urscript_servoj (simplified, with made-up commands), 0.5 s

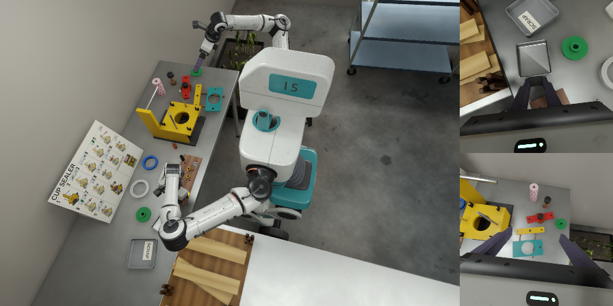R joints 132 76 -104 111 -88 87 -145, 484 -381 284, 50 0 -87, 0 -100 0, 128. L joints 106 48 -123 115 -106 87 -37, 433 328 31, 12 42 -90, 97 -26 0, 32. Torso joints 252. Base. Camera -16 530 1209, 20 -42 -89, -96 -27 -9
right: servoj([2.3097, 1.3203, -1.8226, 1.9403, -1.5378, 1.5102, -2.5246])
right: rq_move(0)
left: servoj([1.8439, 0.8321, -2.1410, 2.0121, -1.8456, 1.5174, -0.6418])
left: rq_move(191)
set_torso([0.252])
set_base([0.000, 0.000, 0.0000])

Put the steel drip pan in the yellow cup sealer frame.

right: servoj([2.3108, 1.3200, -1.8218, 1.9397, -1.5369, 1.5115, -2.5249])
left: servoj([1.9588, 0.6835, -2.0214, 2.0972, -1.6595, 1.6372, -0.5779])
left: rq_move(254)
